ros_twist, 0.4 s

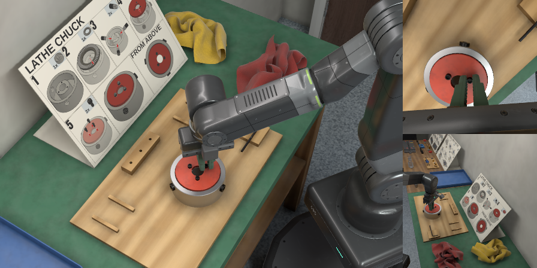R 433 -166 83, 0 0 -100, -98 18 0, 9. Camera 715 489 1147, -23 -55 -80, -92 39 -1

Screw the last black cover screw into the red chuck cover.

twist: {linear: {x: 0.000, y: 0.000, z: 0.000}, angular: {x: 0.01, y: -0.01, z: -2.22}}
gripper: {position: 0.000}
